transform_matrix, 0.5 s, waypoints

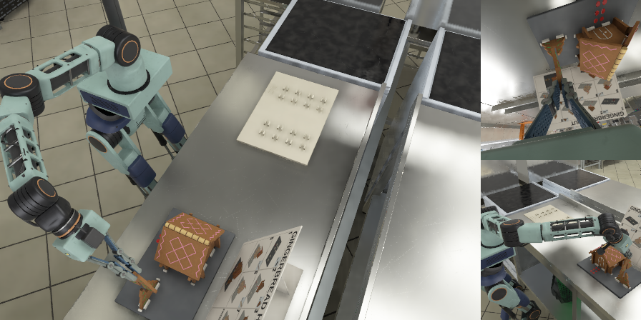R 442 -580 209, 59 0 -81, 0 100 0, 6. Base. Camera 804 -742 1092, -24 52 -82, 91 42 0
matrix: -0.807 0.002 0.590 0.442 0.000 1.000 -0.003 -0.580 -0.590 -0.003 -0.807 0.209; gripper: 0.006
base: 0.000 0.000 0.000

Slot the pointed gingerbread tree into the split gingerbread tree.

matrix: -0.807 0.002 0.591 0.440 0.000 1.000 -0.003 -0.579 -0.591 -0.003 -0.807 0.174; gripper: 0.000
